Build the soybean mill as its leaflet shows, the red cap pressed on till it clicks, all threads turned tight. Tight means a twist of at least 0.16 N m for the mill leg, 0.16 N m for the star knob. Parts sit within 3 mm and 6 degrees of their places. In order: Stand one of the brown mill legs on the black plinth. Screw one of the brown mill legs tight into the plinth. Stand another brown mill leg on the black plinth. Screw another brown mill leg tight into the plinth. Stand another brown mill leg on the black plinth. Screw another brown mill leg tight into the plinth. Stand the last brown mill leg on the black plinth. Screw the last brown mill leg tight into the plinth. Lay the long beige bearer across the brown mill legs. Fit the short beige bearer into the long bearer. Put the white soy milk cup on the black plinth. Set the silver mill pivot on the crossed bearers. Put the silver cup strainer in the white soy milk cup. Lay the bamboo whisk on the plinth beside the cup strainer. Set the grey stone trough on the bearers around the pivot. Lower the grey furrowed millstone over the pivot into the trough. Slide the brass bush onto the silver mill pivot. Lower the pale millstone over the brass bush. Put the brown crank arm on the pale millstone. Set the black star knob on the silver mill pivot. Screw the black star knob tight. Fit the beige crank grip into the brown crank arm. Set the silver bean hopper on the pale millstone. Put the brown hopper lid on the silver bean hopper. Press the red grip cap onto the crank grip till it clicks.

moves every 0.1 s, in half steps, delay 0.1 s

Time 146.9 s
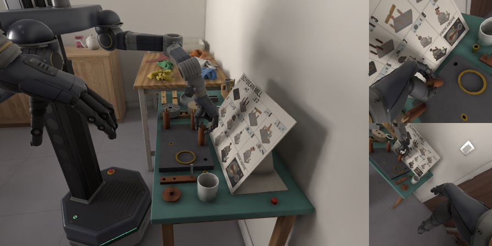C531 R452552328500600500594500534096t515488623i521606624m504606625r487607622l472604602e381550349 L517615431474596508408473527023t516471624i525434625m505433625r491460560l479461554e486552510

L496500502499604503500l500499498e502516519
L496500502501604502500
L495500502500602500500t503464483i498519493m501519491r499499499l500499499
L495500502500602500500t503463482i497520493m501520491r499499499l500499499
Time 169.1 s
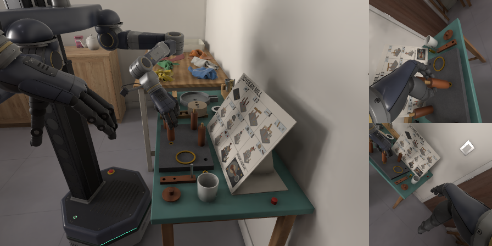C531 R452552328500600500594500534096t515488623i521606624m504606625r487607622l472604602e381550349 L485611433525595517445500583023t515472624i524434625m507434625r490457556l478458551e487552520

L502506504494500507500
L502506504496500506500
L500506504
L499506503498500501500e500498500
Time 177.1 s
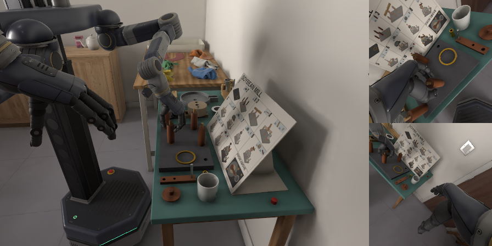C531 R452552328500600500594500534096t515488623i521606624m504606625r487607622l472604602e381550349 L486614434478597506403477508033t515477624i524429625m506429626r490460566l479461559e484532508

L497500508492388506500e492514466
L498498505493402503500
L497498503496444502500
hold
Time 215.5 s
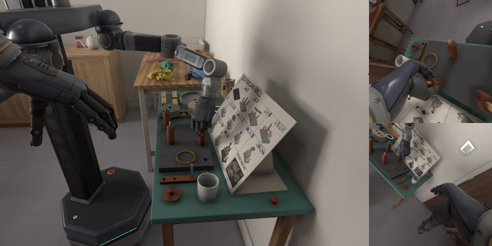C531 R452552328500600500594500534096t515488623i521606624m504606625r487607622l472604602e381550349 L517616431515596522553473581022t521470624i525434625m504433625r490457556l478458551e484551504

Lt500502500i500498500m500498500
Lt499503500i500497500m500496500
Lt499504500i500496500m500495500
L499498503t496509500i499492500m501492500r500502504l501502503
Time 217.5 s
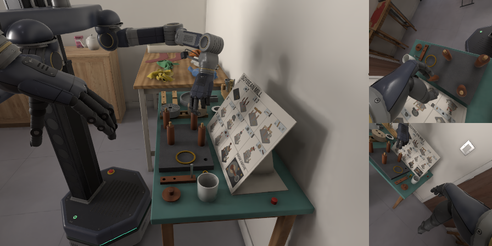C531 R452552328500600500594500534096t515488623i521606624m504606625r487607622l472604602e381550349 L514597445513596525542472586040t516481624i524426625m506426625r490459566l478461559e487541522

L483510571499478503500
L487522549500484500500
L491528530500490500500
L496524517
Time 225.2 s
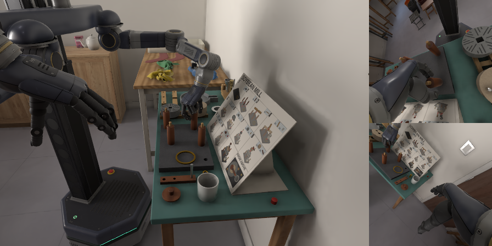C531 R452552328500600500594500534096t515488623i521606624m504606625r487607622l472604602e381550349 L511615462525596511588472539043t517481624i524424625m506423626r490459560l478459554e487550530

Li500502500r500500502l500500502
hold
Lt499501500i500499500m500498500r500500502
L497482503r500500502l501500501
L497462503
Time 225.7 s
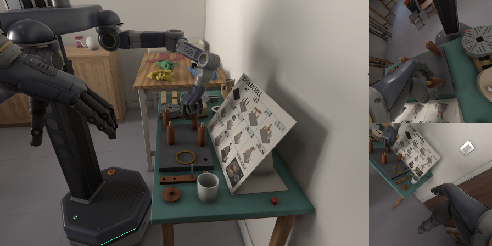C531 R452552328500600500594500534096t515488623i521606624m504606625r487607622l472604602e381550349 L511615462525596511588472538041t516481624i523425625m506425626r490459564l478460558e487550530

L496442511
L493430523499502503500r500501501l500501501e497462519
L486448557498506505500
L476480594499510507500
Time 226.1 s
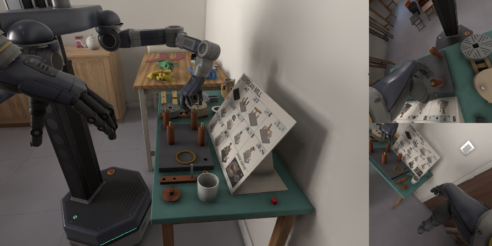C531 R452553328500600500594500534096t515488623i521606624m504606625r487607622l472604602e381550349 L510604464525596510588473538043t515482624i524424625m506423626r490459565l479460559e487544533

L472504615497510508500e476508600
L473516617495510509500e470512596
L471520613498510510500e463514590
L470522611500512509500e460516583
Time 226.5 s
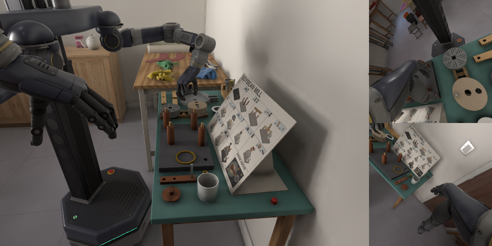C531 R452552328500600500594500534096t515488623i521606624m504606625r487607622l472604602e381550349 L504603487521598506592478532043t515482624i523424625m506423626r490460566l478461560e482544554

L470524611500512509500e455514577
L471524613498510510500e452514569
L471522613498510510500e449512564
L471524613500512509500e447510558
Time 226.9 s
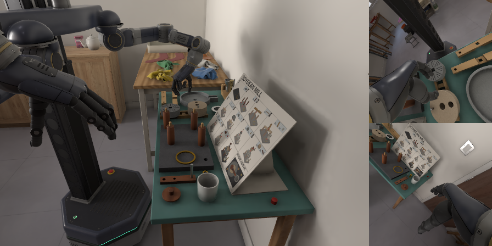C531 R452553328500600500594500534096t515488623i521606624m504606625r487607622l472604602e381550349 L498607508515599504596484525043t515482624i523424625m506423626r490460566l478461560e471548572

L472524611500512509500e448492551
L472524611500510509500e449476544
L472526611500510509500e451488539
L471528609500510509500e454500533
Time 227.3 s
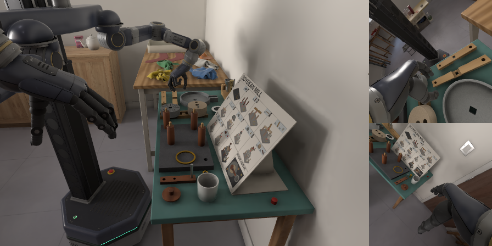C531 R452552328500600500594500534096t515488623i521606624m504606625r487607622l472604602e381550349 L491613536508600501598492516043t515482624i523424625m506423626r490460566l478461560e459546584

L475530598500510509500e462504528
L480532583501508506500e471506519
L483532562502506504500
L487532541502504504500
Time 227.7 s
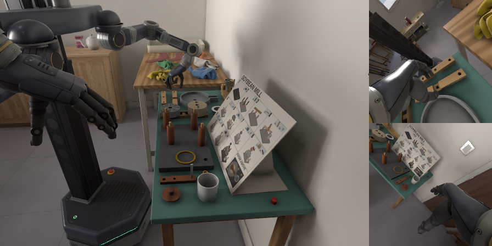C531 R452552328500600500594500534096t515488623i521606624m504606625r487607622l472604602e381550349 L486620557502600499600498509043t515482624i523424625m506423626r490460566l478461560e449547591

L494528522
L498522510
L499514503
L498506501
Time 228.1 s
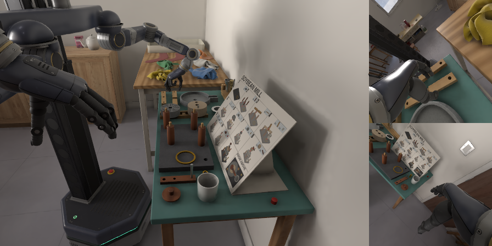C531 R452552328500600500594500534096t515488623i521606624m504606625r487607622l472604602e381550349 L484627563500600500600500507043t515482624i523424625m506423626r490460566l478461560e448550591

hold
L497500499
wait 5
L499500498
hold
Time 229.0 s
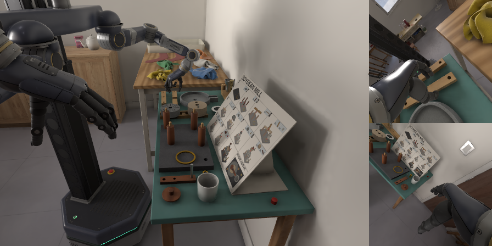C531 R452552328500600500594500534096t515488623i521606624m504606625r487607622l472604602e381550349 L484628563500600500600500507043t515482624i523424625m506423626r490460566l478461560e448551591

hold
hold
L498508501m500501499
L498520501
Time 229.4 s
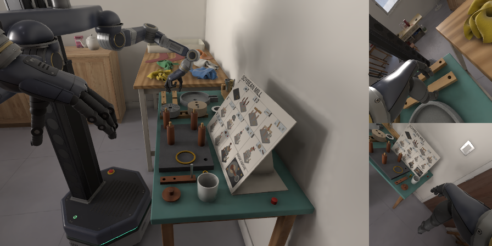C531 R452552328500600500594500534096t515488623i521606624m504606625r487607622l472604602e381550349 L484628563500600500600500507043t515482624i523424625m506423626r490460566l478461560e448551591

L498528501
L498532501
L498528501e507510495
L497520499
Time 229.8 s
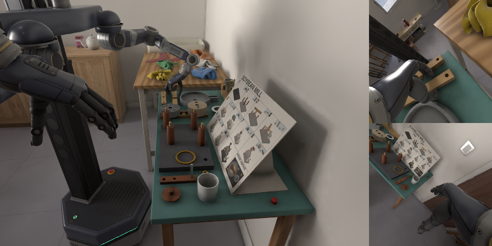C531 R452552328500600500594500534096t515488623i521606624m504606625r487607622l472604602e381550349 L484634563500600500600500507043t515482624i523424625m506424625r490460566l478461560e449554591

L497510499
L498504501
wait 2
Lt500496500i500504500m500503500
Lt500488500i500512500m500511500
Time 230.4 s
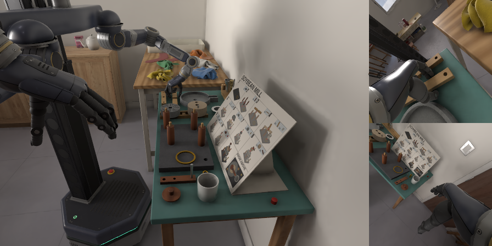C531 R452552328500600500594500534096t515488623i521606624m504606625r487607622l472604602e381550349 L484636562500600500600500507043t515482624i523424625m506424625r490460566l478461560e449555590

Li500512500
Lt500495500i500505500m500504500
Lt500496499i500502499m500500499r500499499
Lt501490497i499504498m500503498r500500497l501499498
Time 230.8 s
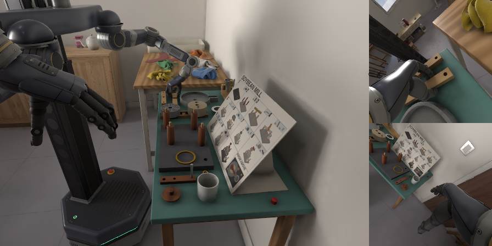C531 R452552328500600500594500534096t515488623i521606624m504606625r487607622l472604602e381550349 L484636562500600500600500507026t515474625i524433626m506433625r490460566l478461560e449555590

Lt502484495i499508497m500506497
Li499508498r500500497l501499497
L498496501i499509498m500507498r500500497
L497478499t501486496r500500497l500500498
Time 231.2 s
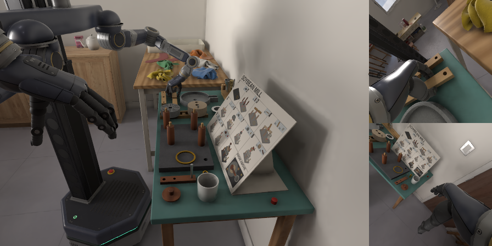C531 R452552328500600500594500534096t515488623i521606624m504606625r487607622l472604602e381550349 L484636562500600500600500507023t515471624i524433625m506433624r490460563l479460557e449555590

L498456496r500500497l500500498
L499434483500498500500r500500497l500500498e501468502
L500418465500492500500e504458500
L502414440500486500500r500499497l500499498
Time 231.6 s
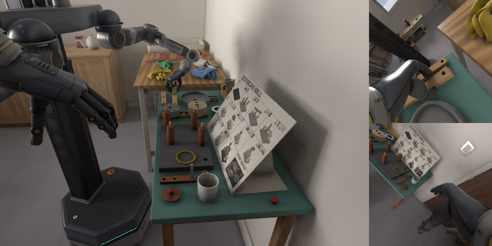C531 R452552328500600500594500534096t515488623i521606624m504606625r487607622l472604602e381550349 L484625560501600500600499508023t515472624i524434625m507433625r490460559l479460554e448551591

L502422414498482501500e531444480
L503436398498480501500e537450475
L504450389500476500500r500499499l500499498e540478472
L502460385498474501500e543492468
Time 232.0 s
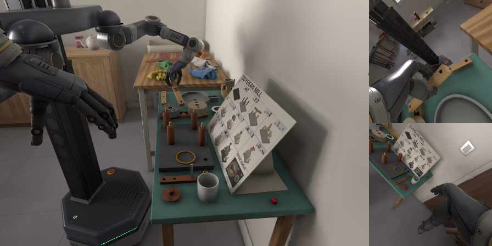C531 R452552328500600500594500534096t515488623i521606624m504606625r487607622l472604602e381550349 L485609540501600501597499523023t516472624i524433625m507434624r490459557l478459553e454540588

L503466383498474501500e547492462
L503468383497474499500r499499499e549496457
L503468383497476499500e548506455
L505468382497474499500
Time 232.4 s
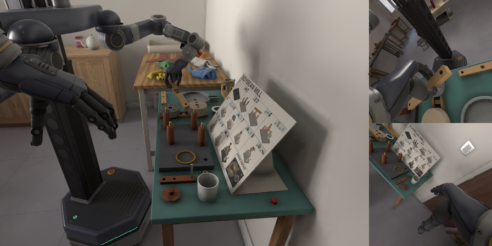C531 R452552328500600500594500534096t515488623i521606624m504606625r487607622l472604602e381550349 L486602514500600501591499541023t516472624i524434625m507434624r490458556l478458551e463538580

L505470382497474499500
L503470383498474501500e544492441
L502470381498474501500e542484436
L509476376498474496500t497486496r500499500e542488427
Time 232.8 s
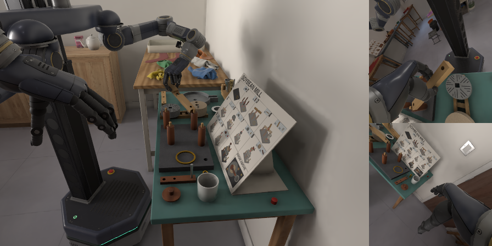C531 R452552328500600500594500534096t515488623i521606624m504606625r487607622l472604602e381550349 L486595488499600501582500558023t518472624i524433625m507434624r490458556l478458551e474538568

L512486377498474496500e539492424
L511502390497476499500e530496430
L505514413497480499500t501494499i500504499m500503500e524504439
L502526445497486499500e516514458
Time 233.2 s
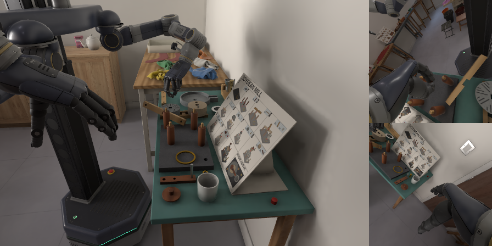C531 R452553328500600500594500534096t515488623i521606624m504606625r487607622l472604602e381550349 L488593462499600501570500572003t515459620i523442623m506440622r490457556l478458551e482535552

L500530474t500511504i501494502m500496503r500503510l501503509
L499518494499498498500t500505502i500498501m500499501r500503509l501503507
Lt499511503i501495502m500497502r500501506l500501505
Lt499505502r500500502l500500502
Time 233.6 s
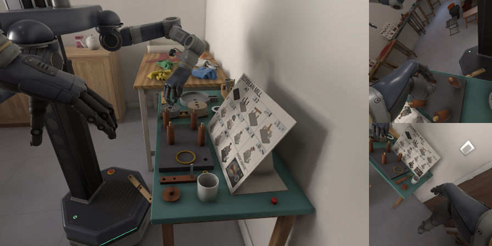C531 R452552328500600500594500534096t515488623i521606624m504606625r487607622l472604602e381550349 L488597456499600501566500575010t516464623i523439624m506439624r490460564l479461558e484538546

L499498503500500500500r500500502l500500502
Lt500502501r500500502
hold
hold
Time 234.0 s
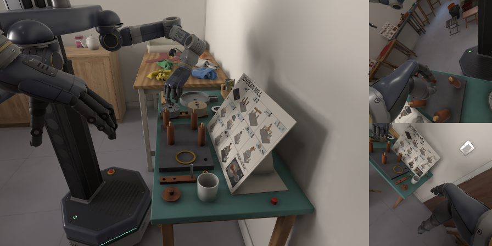C531 R452552328500600500594500534096t515488623i521606624m504606625r487607622l472604602e381550349 L488597456499600501566500575016t515468625i524438625m506438625r490460566l478461560e484538546

hold
L498500501
hold
hold
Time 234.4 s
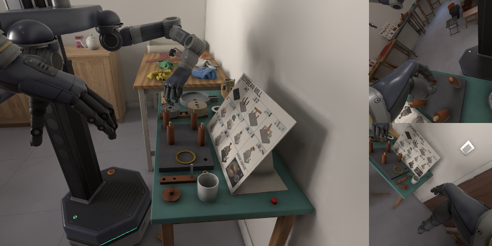C531 R452552328500600500594500534096t515488623i521606624m504606625r487607622l472604602e381550349 L488597456499600501566500575016t515468624i524438625m506438625r490460566l478461560e484538546

hold
hold
hold
B497497505
B488491518
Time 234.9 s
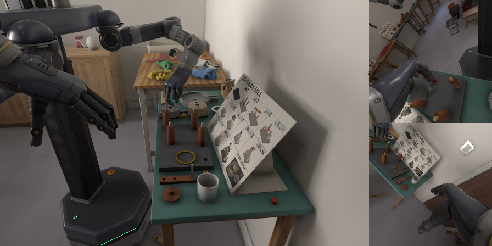C531 R452552328500600500594500534096t515488623i521606624m504606625r487607622l472604602e381550349 L488597456499600501566500575016t515468624i524438625m506438625r490460566l478461560e484538545

B477483535
B467475549
B461469559
B458466563
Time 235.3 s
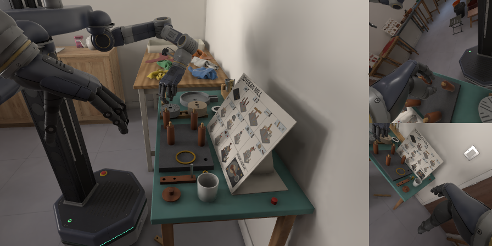C531 R456552331499600500591501541096t515488623i521606624m504606625r487607622l472604602e383550345 L482597462499600501561500580016t515468624i524438625m506438625r490460566l478461560e467537551

B460467562
B465471556
L503502503 B472478545
B481486529
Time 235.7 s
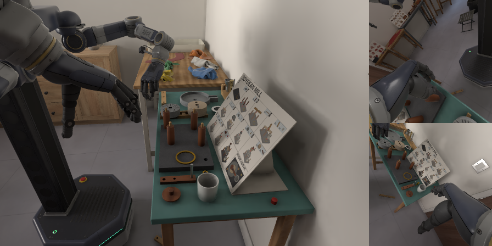C531 R461552338500600500581500559096t515488623i521606624m504606625r487607622l472604602e388550338 L460597471500600501543500590016t515468624i524438625m506438625r490460566l478461560e432538556

B492494512
hold
hold
hold
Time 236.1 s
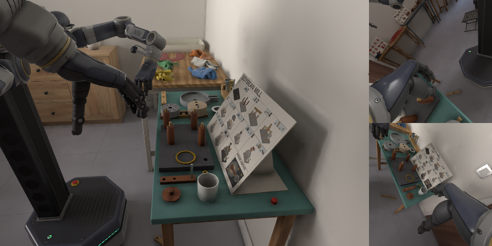C531 R464552340500600500577500563096t515488623i521606624m504606625r487607622l472604602e390550337 L455597474499600500538500593016t515468624i524438625m506438625r490460566l478461560e422538556

hold
hold
hold
hold
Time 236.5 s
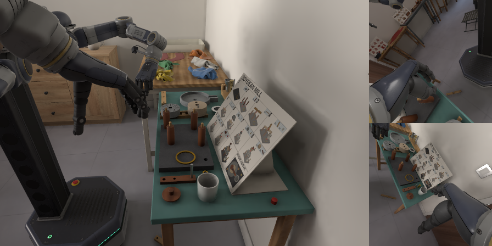C531 R464552340500600500577500563096t515488623i521606624m504606625r487607622l472604602e390550337 L455597474499600500538500592016t515468624i524438625m506438625r490460566l478461560e422538556

hold
hold
Ri501500500r500492501l500499501
Ri502500500m501500500r500462496l502480507
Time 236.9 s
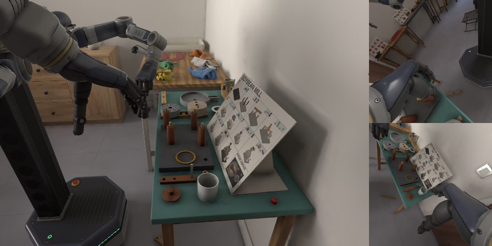C531 R464552340500600500577500563096t515488623i521606624m504606625r487607622l472604602e390550337 L455597474499600500538500592016t515468624i524438625m506438625r490460566l478461560e422538556

R496498502m502500500r502437471l505448499
Ri502500500m502500500r502445450l507437472
Rr502471450l505456452
Rr501494474l502485459
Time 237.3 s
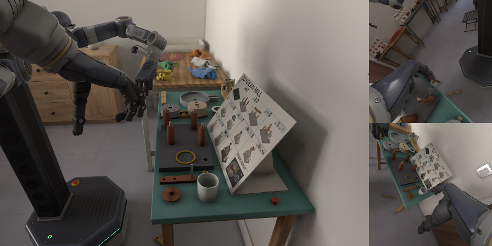C531 R464552340500600500577500563096t515488623i523605624m506606625r489546596l476554602e390550337 L455597474499600500538500592016t515468624i524438625m506438625r490460566l478461560e422538556

Rl500500480
Rr501500498
R494504511t500508501i500489501m500492500r500501496l501500498 L495496504500498500500t500509500i500492500m500491500
R488514527500498500500t500512501i500485501m500488500e482506495 L492492512500492500500t500514500i500487500m500486500
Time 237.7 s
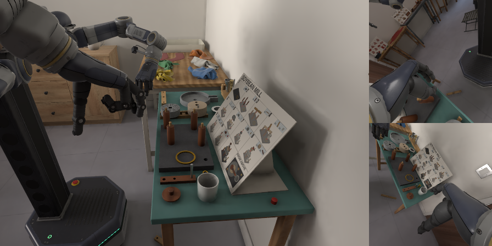C531 R464552340500600500577500563096t515488623i524605624m506606625r490540570l478539561e390550337 L455597474499600500538500592016t515468624i524438625m506438625r490460566l478461560e422538556

R481528546500496500500t500512501i500486500m500488500e469522494 L486490523500484500500
R473542564500492500500t500512500i500489500m500488500e471542498 L480492535499476498500
R468554582500490500500t500513500i500488500m500488500e475556502 L477494543499470498500
R465560590500490500500t500513500i500489500m500488500 L475496548500466500500
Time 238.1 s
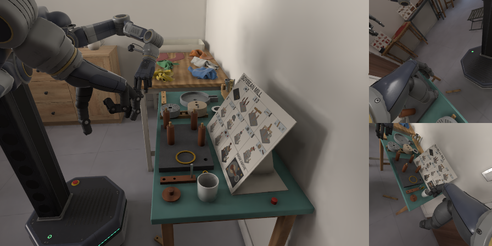C531 R460559349500600500575501566075t515501624i524589625m506593625r490540566l479539560e384556336 L453596478500600500527500596042t515481624i524425625m506424625r490460566l478461560e417535563

R463564595502490499500t500511500i500495500m500489500 L472498550500464500500
R464566597502490499500t500504500i500497500m500495500 L472500550500462500500e433492551
R464566597500490500500t500503500m500496500e479560518 L472500551500462500500e432512549
R461566596500490500500t500502500i500497500e482556519 L472500551498464501500e433522547
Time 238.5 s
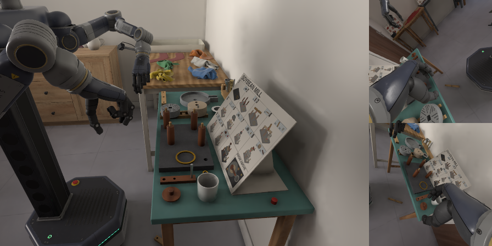C531 R454571367500600500571500571051t515514624i524579625m506580625r490540566l479539560e379571338 L448595487500600501504499600043t515482624i524425625m506424625r490460566l478461560e403532574

R461566596503490501500t501512498i499492499m500493498r500500498l500501498e484558524 L474500551500464500500e427504538
R463566595503490501500t500503500i500498500m500498500r500499500l500501500e488556527 L473500549500462500500e426492530
R466570591500490500500t500499500i500502500m500501500r500500501l500500501e488556532 L473502547500462500500e424502527
R466578587500492500500r500500501l500500501e484560538 L472502550500464500500e423502523
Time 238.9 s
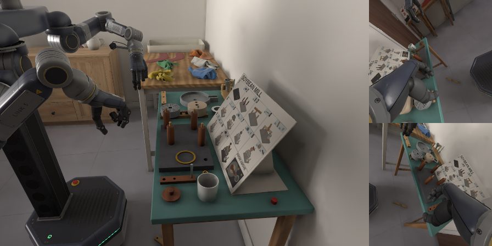C531 R445588391500600500564500577037t516522623i523573625m506574624r490540565l479540558e375583343 L442595500500600500471500596043t515482624i524425625m506424625r490460566l478461560e387533583

R469586579502492499500e474564544 L472502551500464500500
R473594569502492499500 L473504549500464500500
R477602556500494500500 L473508547502464499500
R482608543500496500500e443554560 L473510547502464499500
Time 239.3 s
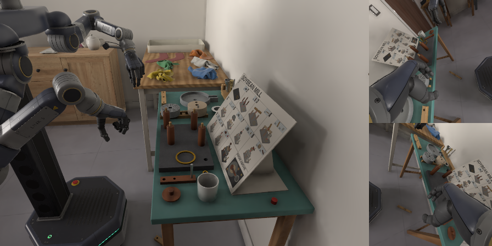C531 R438608409500600500559500580046t515517624i524578625m506578625r490540566l478540559e369597353 L436596511500600499445500584043t515482624i524425625m506424625r490460566l478461560e369532587

R487602530e443536549 L475512544500468500500e436502499
R492586517499498498500e454516529 L481516532500476500500e452518501
R495564509e471498504 L489516520500484500500e474510500
R496542502e484488489 L493512510500492500500
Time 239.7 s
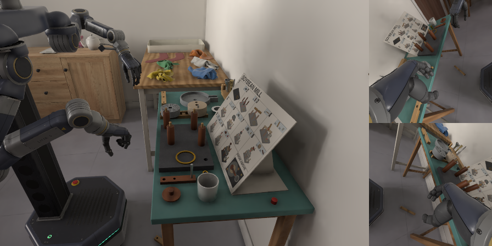C531 R435630416500600500558500582046t515517624i524578625m506578625r490540566l478540559e358606364 L431599520500600500427500568043t515482624i524425625m506424625r490460566l478461560e354531587

R497522499e493490490 L495508504
R497508499
hold
hold
